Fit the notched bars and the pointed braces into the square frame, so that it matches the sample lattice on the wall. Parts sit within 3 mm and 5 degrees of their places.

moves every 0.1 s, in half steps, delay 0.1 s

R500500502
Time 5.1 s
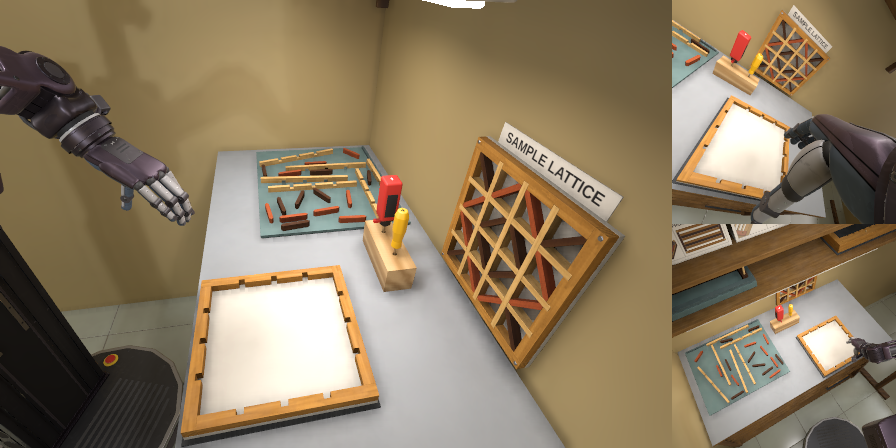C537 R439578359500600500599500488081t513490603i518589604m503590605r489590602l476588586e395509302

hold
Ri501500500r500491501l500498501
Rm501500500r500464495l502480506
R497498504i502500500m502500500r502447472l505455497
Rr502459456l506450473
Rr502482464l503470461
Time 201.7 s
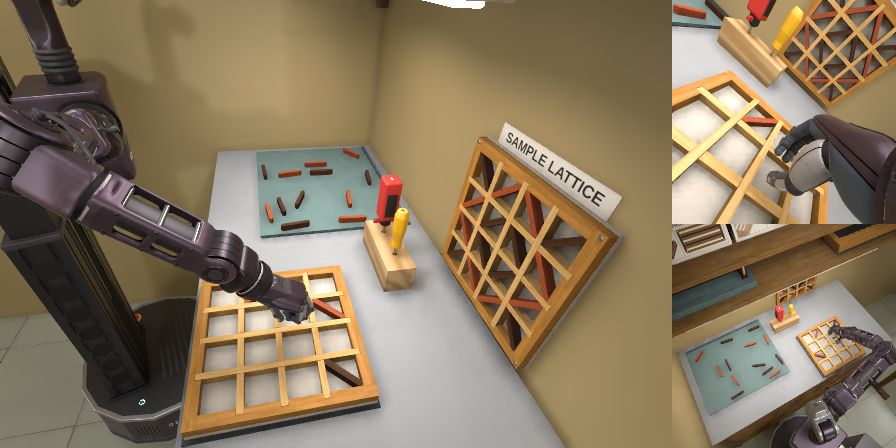C537 R489631351501600500598499521019t513524605i520555605m505555605r492534555l482533550e414546342

R536500567496468500500
R543500585494460498500e534550499
R547500597494456498500e538564499
R547500605494454496500e540584499
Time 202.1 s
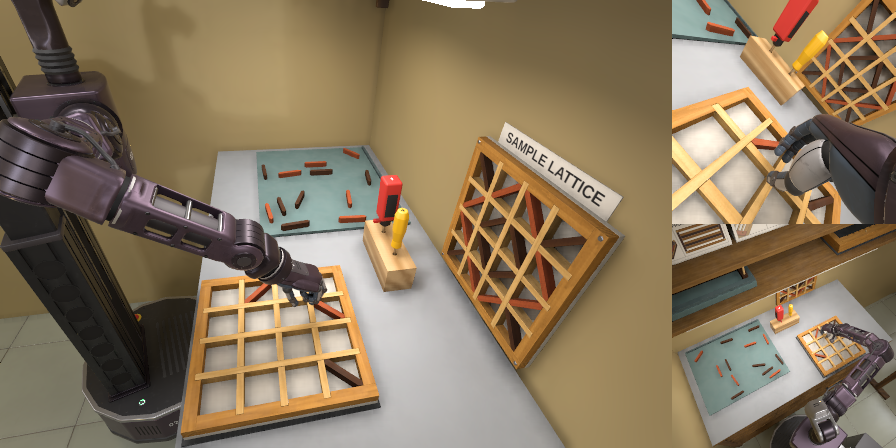C537 R496631363501600497592500540019t513524605i520555605m505555605r492534555l482533550e420552342

R545498605496452496500
R543500605496452494500
R541500601496454494500
R541500605496456494500
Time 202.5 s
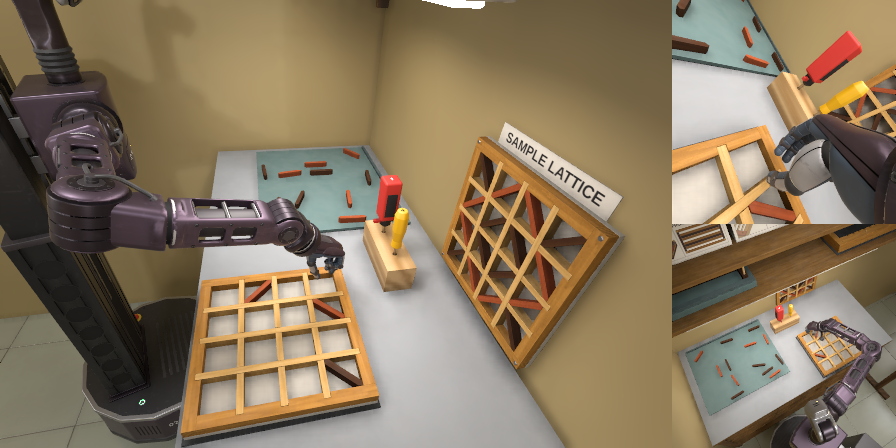C537 R505631383505600494574500568019t513524605i520555605m505555605r492534555l482533550e428572343

R537498607496456494500
R533498611496454494500
R531498611496454494500
R529500611496454494500e561518588
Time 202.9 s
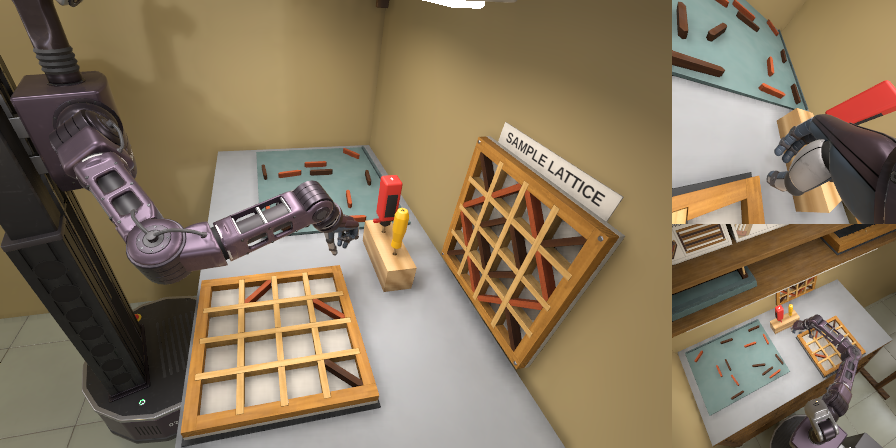C537 R512631401510599494553500585019t513524605i520555605m505555605r492534555l482533550e440597357

R525502611496454492500e558500584
R523500609498456492500e551496586
R519502607500456492500
R517504605500458494500
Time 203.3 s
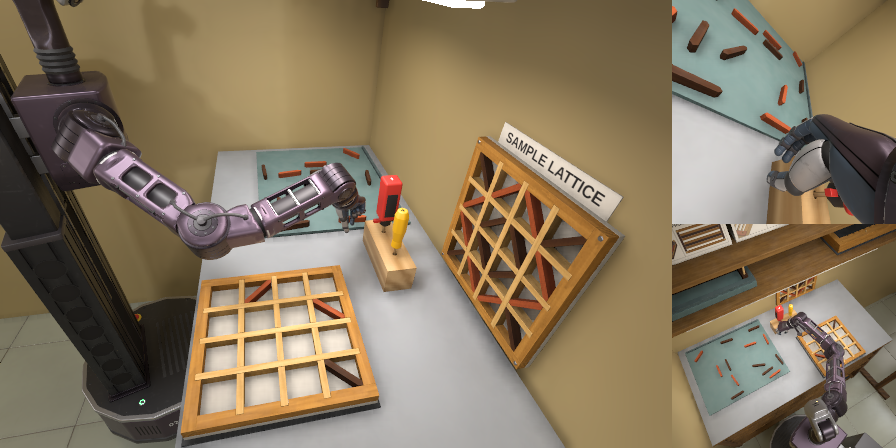C537 R519632426516599496520500598019t513524605i520555605m505555605r492534555l482533550e451599375

R513508596500462494500e533486589
R510510582500468494500e528476575
R504510560500474494500e518476553
R501510538500484496500e511484534
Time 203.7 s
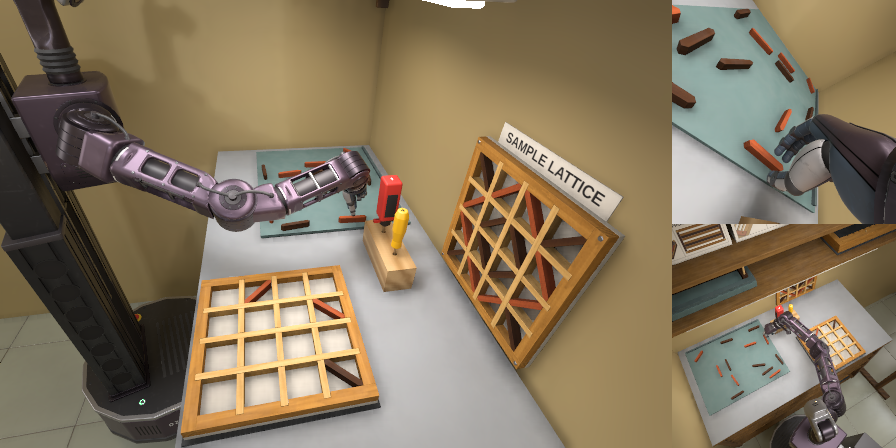C537 R522633445520598501493500600019t513524605i520555605m505555605r492534555l482533550e459597393

R499510520500492498500
hold
hold
hold
